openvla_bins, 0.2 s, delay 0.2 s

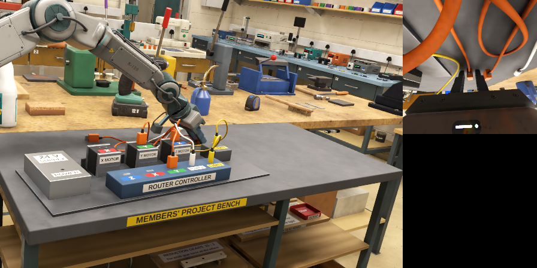R -8 14 1304, 41 62 67, -67 -30 68, 24. Base. Camera 398, 15 -95 -28

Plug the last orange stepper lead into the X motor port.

128 127 128 128 128 128 1 128 128 128
